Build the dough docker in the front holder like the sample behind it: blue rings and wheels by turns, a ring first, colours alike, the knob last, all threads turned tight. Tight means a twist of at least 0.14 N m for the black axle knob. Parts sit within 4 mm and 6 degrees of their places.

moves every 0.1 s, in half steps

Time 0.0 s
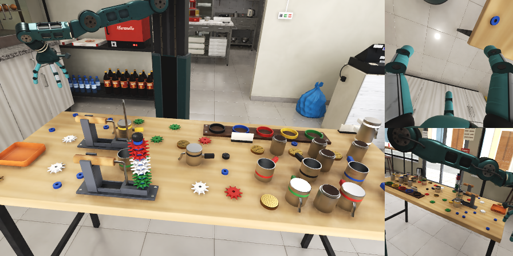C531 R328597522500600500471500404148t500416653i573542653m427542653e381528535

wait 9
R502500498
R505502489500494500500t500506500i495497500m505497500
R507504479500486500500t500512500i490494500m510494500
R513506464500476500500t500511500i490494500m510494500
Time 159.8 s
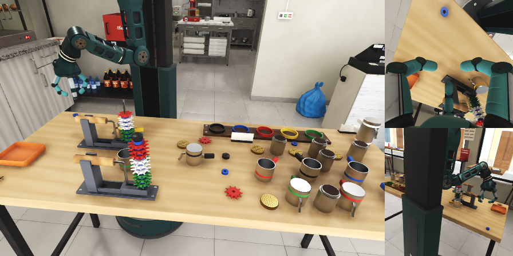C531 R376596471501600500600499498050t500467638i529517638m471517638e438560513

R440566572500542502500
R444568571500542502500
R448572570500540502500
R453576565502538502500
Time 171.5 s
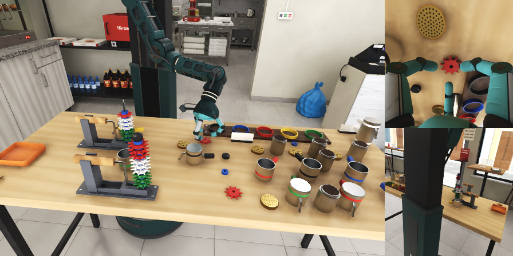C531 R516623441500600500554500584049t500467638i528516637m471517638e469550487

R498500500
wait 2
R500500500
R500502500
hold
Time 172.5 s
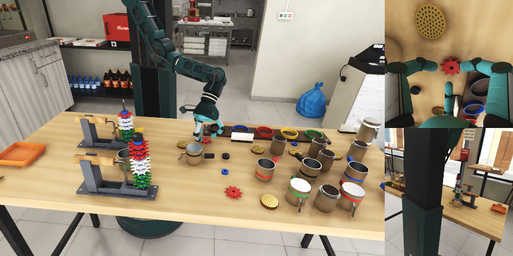C531 R516626441500600500554500584049t500467638i528516637m471517638e470549486

R500542500
R500532500
R500518500498498498500
hold
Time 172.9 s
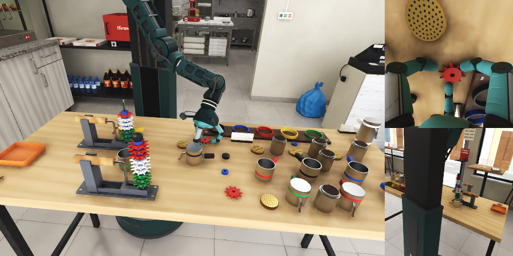C531 R516631440500600500554500584049t500467638i528516637m471516637e472547485

R498502500500500500500
Rt500499501
Ri501501501
Rt500502499i498499499m502499499
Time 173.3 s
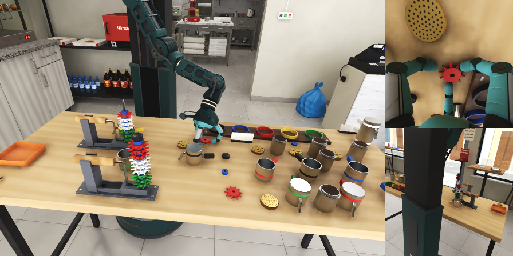C531 R516631440500600500554500584049t500467638i528516637m471517637e472547485

Rt500505499i496498499m504497499
hold
Ri495497500m505497500
Rt500503500
Rt500506500i500500499m500500499
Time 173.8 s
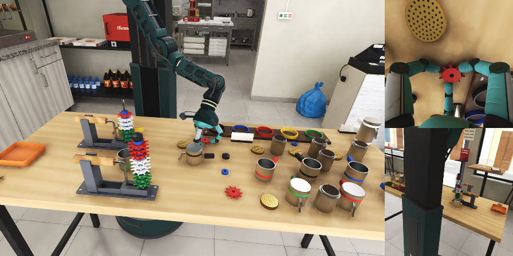C531 R516631440500600500554500584041t500473637i525515637m475515637e472547485

Rt500505500i500500499m500500499
hold
Rt500502500
Rt500502500
Rt500502500
Rt500502500
Rt500502500
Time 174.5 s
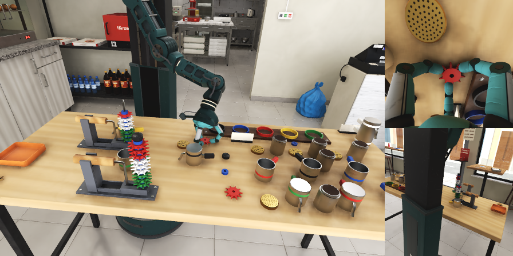C531 R516631440500600500554500584037t500480637i526515636m474515636e472547485

Rt500502500
Rt500502500
hold
Rt500502499
hold
Rt500499498i497498499m503499499
Rt500501498i495497498m505497498
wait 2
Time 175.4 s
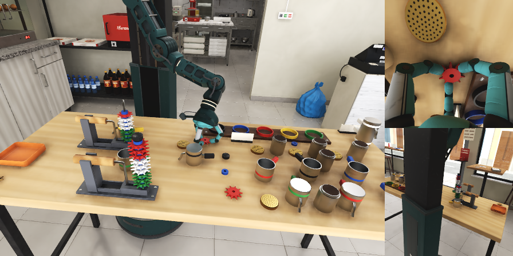C531 R516631440500600500554500584035t500480636i525514636m475514636e472547485

R498484500
R494468501
R479444506500498500500
R457426512
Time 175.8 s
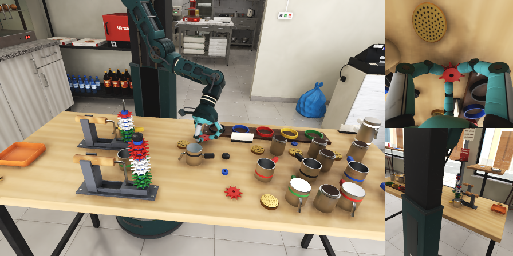C531 R514625441500600500553500585034t500480636i524514636m476514636e468550487

R436418518500498500500
R420418520500498500500
R411424522
R406430521
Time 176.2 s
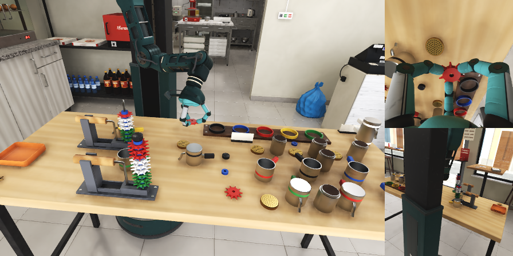C531 R499609445501600500552500585034t500480636i524514636m476514636e453557495

R404436519500502500500
R402440518500506502500
R397444516500508502500
R395448515502510502500
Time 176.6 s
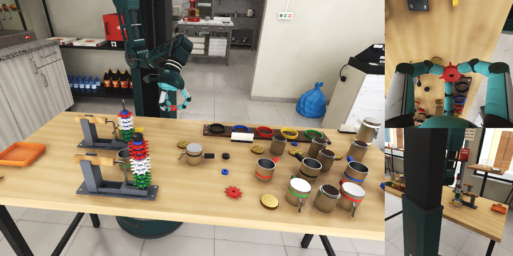C531 R479596448501600499555500583034t500480636i524514636m476514636e440560502

R393452515502514502500
R393456513500516502500
R390460512500520502500
R388464508500524502500
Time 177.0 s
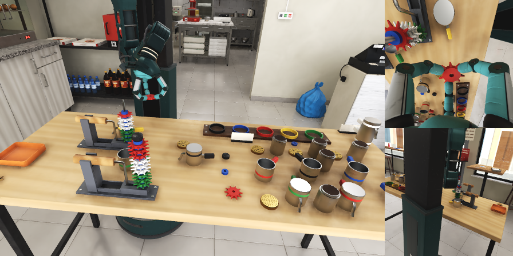C531 R457587451501600500564499577034t500480636i524514636m476514636e431561509

R387468506500528502500
R387472504500532502500
R385476504500534502500
R385478502498534502500
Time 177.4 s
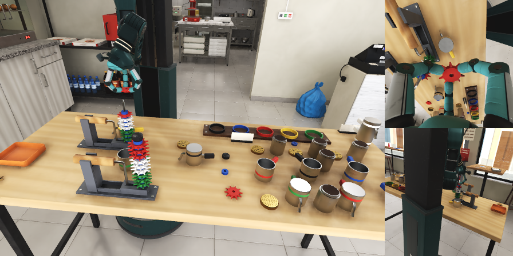C531 R434581453501600500579499561034t500480636i524514636m476514636e430561514

R382480501498534502500
R382482499500532502500
R382486497500530502500
R381488495500526502500
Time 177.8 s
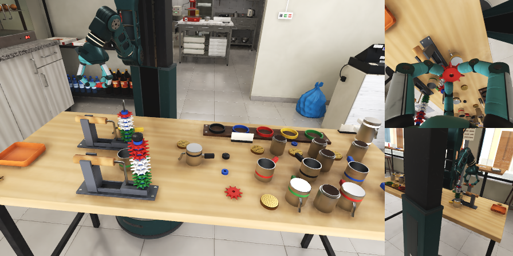C531 R410577453501600500591499542034t500480636i524514636m476514636e433561511

R381490495500522502500
R381490493500520502500
R381492493500516502500
R379494493500514502500
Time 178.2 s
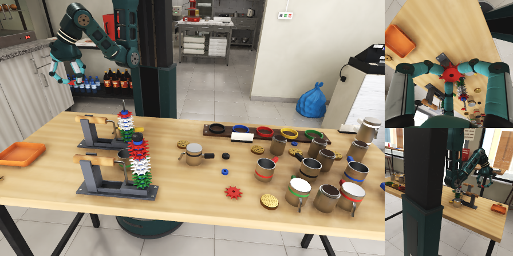C531 R387575452501600500596499529034t500480636i524514636m476514636e428560500

R379496493500510502500
R379496493498508502500
R381496493498508502500
R381496493
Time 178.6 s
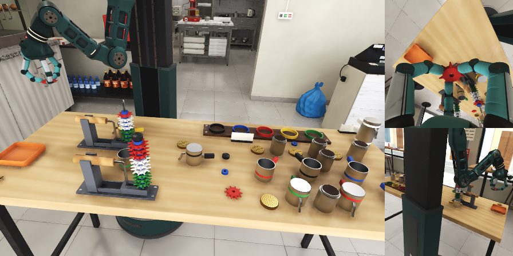C531 R362574451501600500597499523034t500480636i524514636m476514636e416558491

R381496493500504502500
R381494493500504502500
R381492493
R381488495498502502500
